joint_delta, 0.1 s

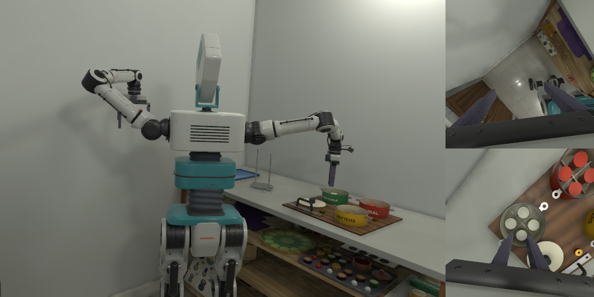R joints 52 115 -78 77 -69 71 75, 174 -727 106, 0 0 -100, -91 41 0, 36. L joints -1 127 26 110 133 -96 32, 330 341 363, 0 0 -100, 0 -100 0, 128. Torso joints 398. Base. Camera -1401 212 527, 97 -20 -15, -19 -98 6

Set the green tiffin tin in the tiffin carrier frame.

R485475524440507522555495
